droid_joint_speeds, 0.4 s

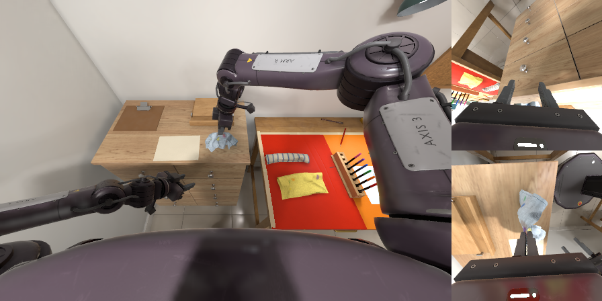R joints 104 8 -114 73 -62 24 67, 549 23 1023, -1 19 -98, -100 -5 0, 2. L joints 47 81 -95 133 -9 -28 66, 371 163 915, 49 -40 -77, 64 77 0, 50. Torso joints 810. Base. Head 0 56. Camera 127 2 1508, 56 0 -83, 0 -100 0

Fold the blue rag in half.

[0.00, 0.01, 0.01, 0.01, -0.01, -0.01, 0.02, 0.98, 0.00, 0.00, 0.00, 0.00, 0.00, 0.00, 0.00, 0.55, 0.000, 0.000, 0.000, 0.000, 0.00, 0.00]
